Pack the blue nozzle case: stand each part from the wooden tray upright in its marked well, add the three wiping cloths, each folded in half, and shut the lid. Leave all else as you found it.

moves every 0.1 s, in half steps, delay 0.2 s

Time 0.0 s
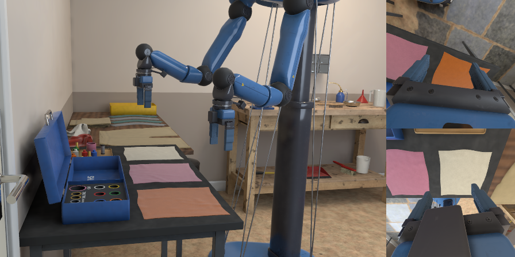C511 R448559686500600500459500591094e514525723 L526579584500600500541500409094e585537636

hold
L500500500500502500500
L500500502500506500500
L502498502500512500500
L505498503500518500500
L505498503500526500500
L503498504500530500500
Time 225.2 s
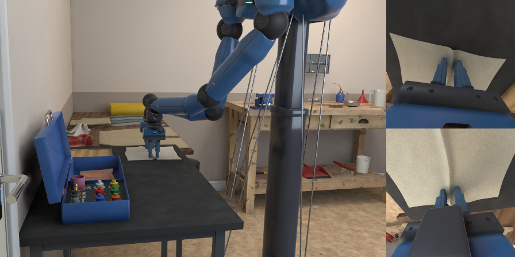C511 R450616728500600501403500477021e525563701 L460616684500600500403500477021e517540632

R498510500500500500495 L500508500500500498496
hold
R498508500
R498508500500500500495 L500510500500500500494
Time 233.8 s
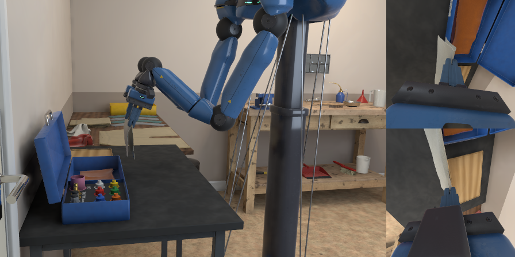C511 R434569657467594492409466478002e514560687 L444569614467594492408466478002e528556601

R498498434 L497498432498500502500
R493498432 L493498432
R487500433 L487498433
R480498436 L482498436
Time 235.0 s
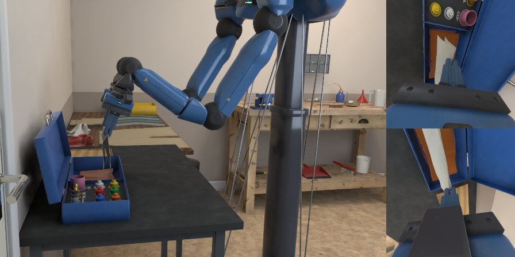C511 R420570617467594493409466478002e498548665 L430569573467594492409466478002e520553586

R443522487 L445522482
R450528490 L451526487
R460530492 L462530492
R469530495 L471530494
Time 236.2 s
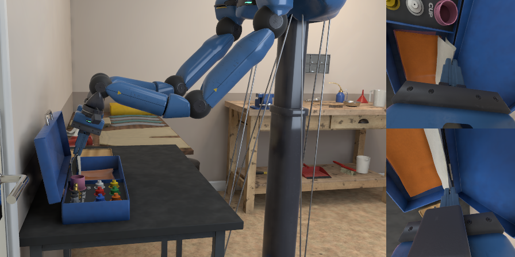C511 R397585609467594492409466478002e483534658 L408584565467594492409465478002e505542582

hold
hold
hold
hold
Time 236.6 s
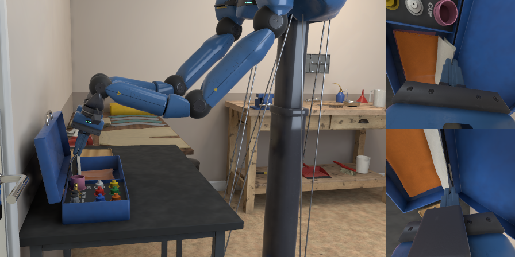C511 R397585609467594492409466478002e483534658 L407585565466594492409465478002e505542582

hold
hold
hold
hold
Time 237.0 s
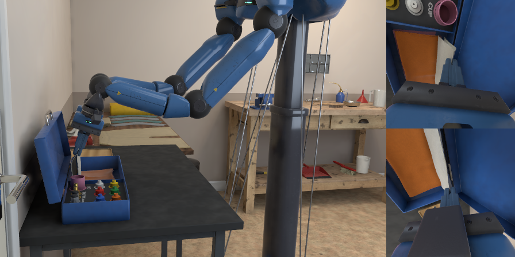C511 R397585609467594492409466478002e483534658 L407585565466594492409465478002e505542582

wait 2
R504502501 L504502501
R509506503 L510506502
R517512503500500498500 L517512505502500498500
R523516504 L521518507
R523520506499500496500 L521518507502500498500
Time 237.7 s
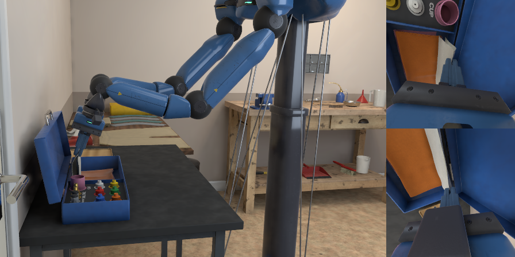C511 R398586609467594492409466478002e484535658 L408585565466594492409465478002e506543582

R523520506501500496500 L523520506501500496500
R523520506501500496500 L523520506501500496500
R523520504501500496500 L523520506501500496500
R523520506501500496500 L523522506501500496500
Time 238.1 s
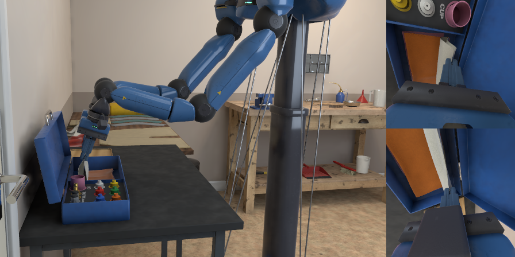C511 R403590610469595492408468478002e487539660 L413590567469595493408468478002e510546583

R523520506501500496500 L523522506501500496500
R523520504501500496500 L523520506501500496500
R523520504501500494500 L523520504501500494500
R521520507501500494500 L521520505501500494500
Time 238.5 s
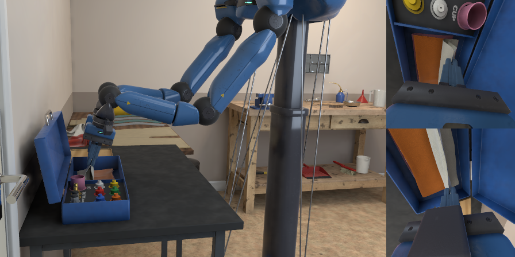C511 R408595612472596493407472477002e490541661 L418594568472596494407471477002e513549583

R521522507501500494500 L521522507501500494500
R523522504501500494500 L523522506501500494500
R523522504501500494500 L523522506501500494500
R521522507503500491500 L523520506503500491500
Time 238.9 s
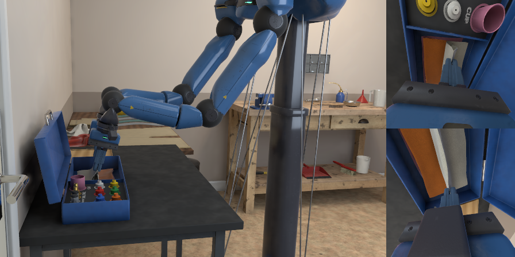C511 R412599613476597494406475477002e492543662 L423599569476597495406475477002e516550584

R521522507503500491500 L523522504503500491500
R521522505503500491500 L521524505503500491500
R523524504503500491500 L521524505503500491500
R521522505501500492500 L521522505503500491500
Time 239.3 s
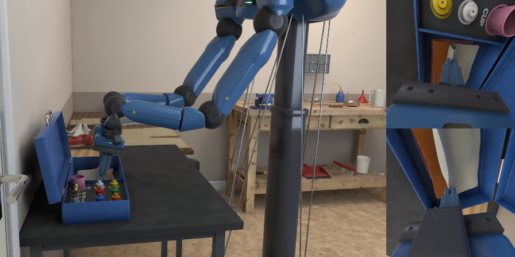C511 R418604614482598496404482477002e493545663 L428604571482598496404482477002e518551584

R519520505501500492500 L519520505501500492500
R515516506503500491500 L515516504501500492500
R511512504501500494500 L513512504501500494500
R506508501501500496500 L509508503501500496500
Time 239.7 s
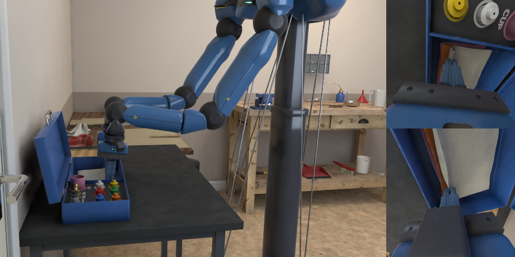C511 R422609615488599497404487477002e494545663 L432609571488599498404488477002e519552585

R506506501 L504506501
L502502500
hold
hold
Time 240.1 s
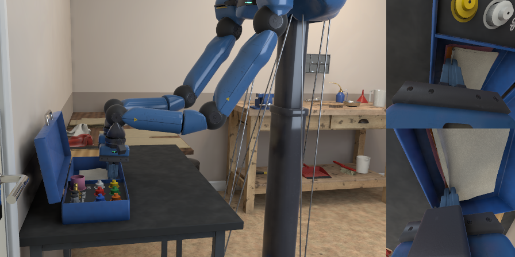C511 R424612615492600498403492476002e493545663 L435612572492600498403492477002e519552585

hold
R500500500500500500510 L500500500500500500510
hold
hold
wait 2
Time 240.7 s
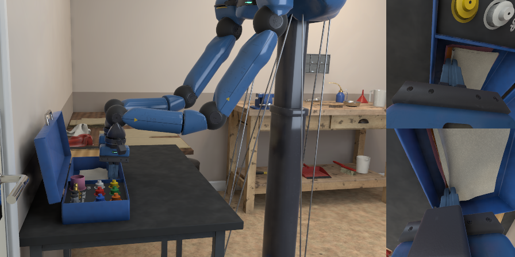C511 R424612615492600498403492476002e493545663 L435612572492600498403492477002e519552585

hold
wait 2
R500494500 L500494500
R500490500 L500490500
R500484500 L500482500
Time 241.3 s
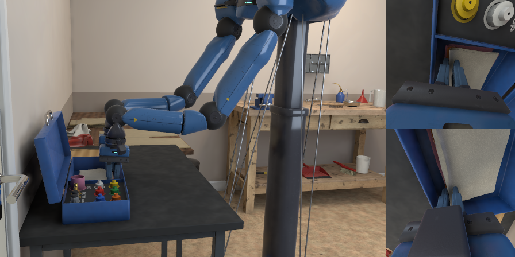C511 R424612615492600498403492476012e493545663 L435612572492600498403492477012e519552585

R502476502500500500503 L500476500500500500503
R502468502 L502468500
R502464502500500500506 L502462500500500500506
R502460500 L502460500
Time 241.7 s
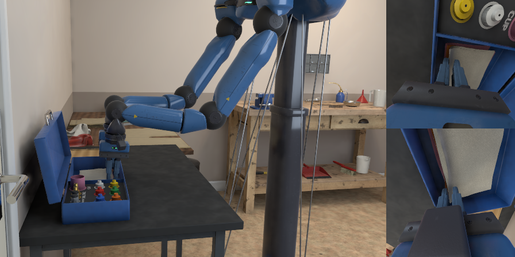C511 R424607615492600498403492476012e494545663 L435607572492600498403492477012e519552585

R504460501498500500504 L504460499500500500510
R504460501498500502500 L504460499498500502500
R504462501 L504462501
R504470501 L504472501
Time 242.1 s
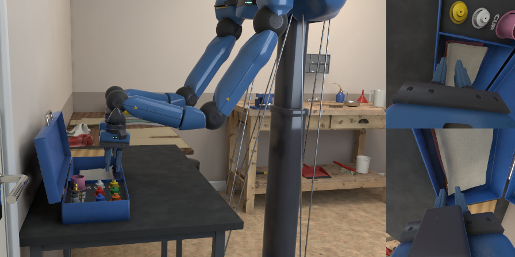C511 R425599616491600497403491477022e495546664 L435598572491600498403491477022e519552584

R502482502 L502482500
R500492500 L500492500
R498496500500500500503 L500496500500500500503
R500500500
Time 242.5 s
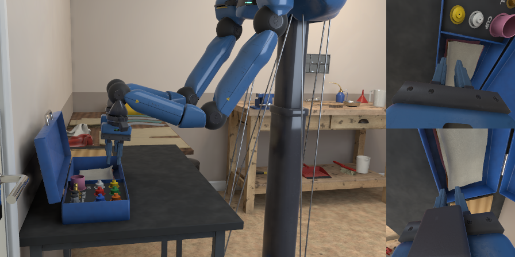C511 R426593616491600497403490477022e495546664 L436593572491600498403490477022e519552585

hold
hold
hold
R500498500 L500500500
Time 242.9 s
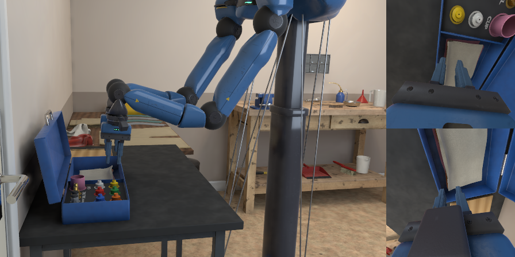C511 R425593616491600497403490477025e495546664 L436593572491600498403490477025e519552585

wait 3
R505500503 L496490499500500502500
R509500509 L491480497499500504500
R517500516 L485468494499500508500
R523500521500502500503 L481456493498500510500
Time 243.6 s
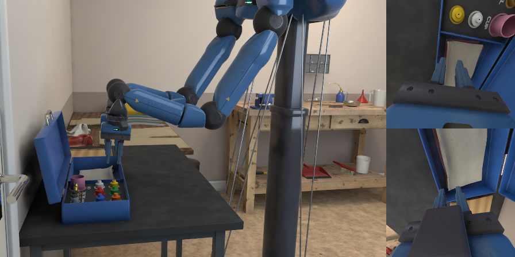C511 R426593616491600497403490477025e495546664 L435592572490599498403490477025e518552584

R528498526 L474440488496500513500
R536500533500500500506 L468430487496500515503
R538500537 L461422486497500517500
R540500538502500500505 L461418484497500517500
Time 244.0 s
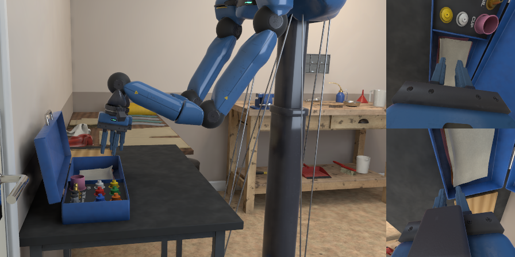C511 R430593620491600497403490477025e500550668 L431583570482598496404482477025e516550584

R540500536 L461416484495500517500
R542502536500500500500 L459416484495500519500
R540502538 L459418484497500517500
R540500538500500500505 L457420482497500517500
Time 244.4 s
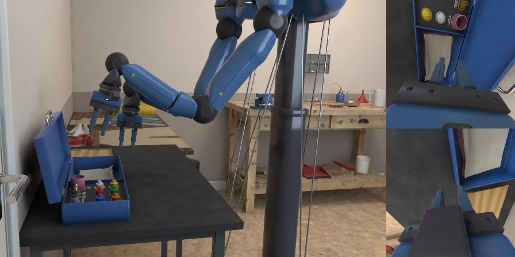C511 R439593629490599498403490477034e508556674 L422565567470595493408469478028e510546582

R540500536 L445430482496500515500
R540500534 L434444480498500512500
R536500533 L432460482497500509500
R531500530502500500503 L437474484
